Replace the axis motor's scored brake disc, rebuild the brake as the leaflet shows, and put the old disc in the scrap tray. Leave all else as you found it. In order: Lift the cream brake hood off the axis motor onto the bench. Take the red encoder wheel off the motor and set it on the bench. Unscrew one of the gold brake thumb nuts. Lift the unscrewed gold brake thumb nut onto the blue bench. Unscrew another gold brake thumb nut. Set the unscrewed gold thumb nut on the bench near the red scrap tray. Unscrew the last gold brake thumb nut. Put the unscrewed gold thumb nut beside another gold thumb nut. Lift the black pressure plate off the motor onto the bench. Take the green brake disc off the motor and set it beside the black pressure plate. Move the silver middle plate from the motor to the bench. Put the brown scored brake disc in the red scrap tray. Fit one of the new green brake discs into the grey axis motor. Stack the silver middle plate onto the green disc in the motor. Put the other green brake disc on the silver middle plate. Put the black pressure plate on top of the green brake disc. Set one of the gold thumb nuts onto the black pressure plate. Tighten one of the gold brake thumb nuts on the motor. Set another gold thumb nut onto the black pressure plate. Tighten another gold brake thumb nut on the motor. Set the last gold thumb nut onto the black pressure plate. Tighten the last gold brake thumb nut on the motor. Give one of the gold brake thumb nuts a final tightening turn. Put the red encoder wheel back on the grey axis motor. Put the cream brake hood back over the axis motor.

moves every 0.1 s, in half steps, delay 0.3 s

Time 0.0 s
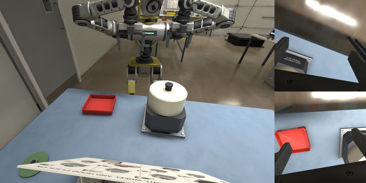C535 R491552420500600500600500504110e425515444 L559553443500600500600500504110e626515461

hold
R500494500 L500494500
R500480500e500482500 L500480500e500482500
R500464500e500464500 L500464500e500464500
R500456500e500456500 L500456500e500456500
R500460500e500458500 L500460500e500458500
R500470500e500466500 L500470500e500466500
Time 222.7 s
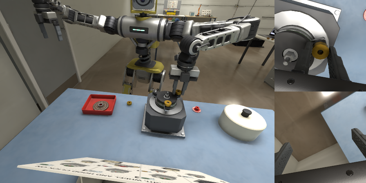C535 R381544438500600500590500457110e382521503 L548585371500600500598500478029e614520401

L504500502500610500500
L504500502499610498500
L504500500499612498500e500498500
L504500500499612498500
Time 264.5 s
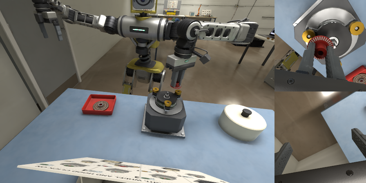C535 R381544438500600500590500457110e382521503 L540572368500600501412500452020e609523396

hold
hold
hold
hold
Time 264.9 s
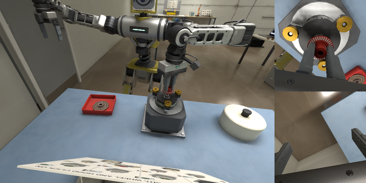C535 R382544438500600500590500457110e382521503 L534577366500600500412500452020e602523390

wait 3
L501498502503500505500
L501498502504500509500
L501498502503500508500
hold
hold
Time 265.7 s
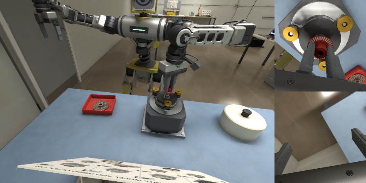C535 R381544438500600500590500457110e382521503 L535577366498600501412499452020e603524391

hold
L499500498498500494500
L497502499496500491500
L497500499497500492500
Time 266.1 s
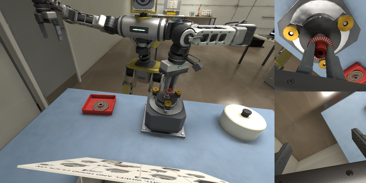C535 R382544438500600500590500457110e382521503 L535576366495600502412497452020e604524392

L500500500498500497500
hold
hold
L500510500
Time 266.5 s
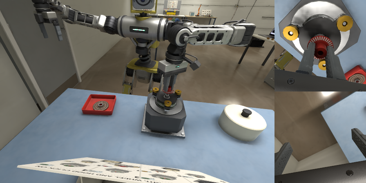C535 R382544438500600500590500457110e382521503 L534576366500600500412500452020e602523390

L500518500
L501520502
L500520500
L500522500
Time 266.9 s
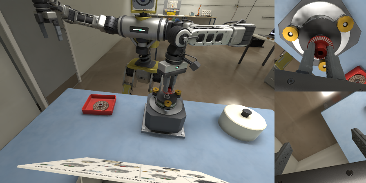C535 R382544438500600500590500457110e382521503 L534578366500600500412500452020e602524390

L500520500
L500512500
hold
hold
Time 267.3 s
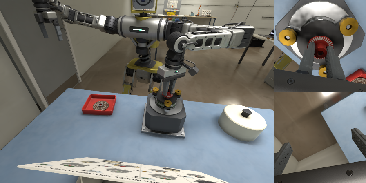C535 R382544438500600500590500457110e382521503 L534582366500600500412500452020e603525390

L500504500
L500500500
L500498500
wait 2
L500498500500500500524
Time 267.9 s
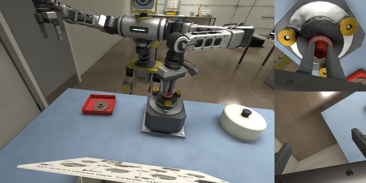C535 R382544438500600500590500457110e382521503 L534582366500600500412500452020e603526390

hold
hold
hold
hold
hold
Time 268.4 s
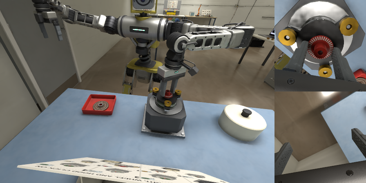C535 R382544438500600500590500457110e382521503 L534582366500600500412500452044e603526390

L504470500e499484503
L513442499500500500516e505476508
L544450495e529486526
L578474492
L598492489
L601500490
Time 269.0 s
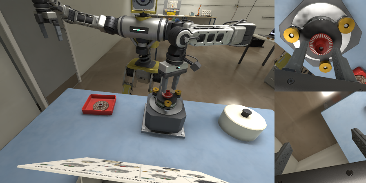C535 R382544438500600500590500457110e382521503 L536576366500600500412500452059e603523391

L601508490
L601512490
L598518489
L598522489
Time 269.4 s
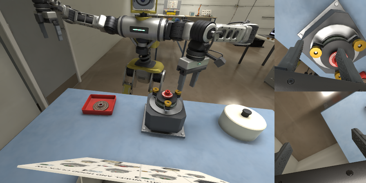C535 R382544438500600500590500457110e382521503 L555572363500600500412500452060e615525402

L598526489
L596528490
L596528490
L595528488
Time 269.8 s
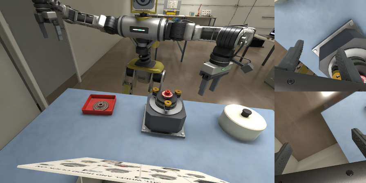C535 R382544438500600500590500457110e382521503 L576576361500600500412500452060e624530414

L597528487
L598526489
L596526490
L593528490
